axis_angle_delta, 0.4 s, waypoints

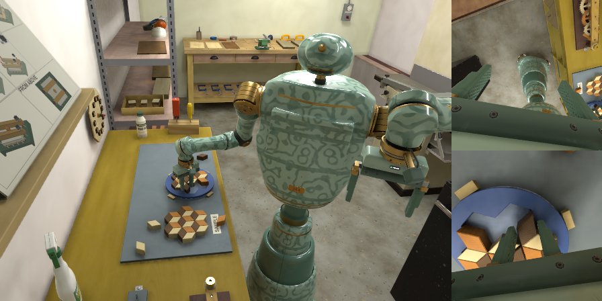R 100 -486 56, 1 0 -100, 87 -50 1, 35. L 481 200 502, 0 0 -100, 0 -100 0, 110. Base. Camera 1087 69 935, -80 -30 -52, -37 93 4

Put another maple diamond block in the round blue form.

right position: 1.1 0.0 2.1; rotation: -0.01 -0.10 0.99 0.9; gripper: 4.3
left position: 0.0 0.0 0.0
base: 0.0 0.0 0.0
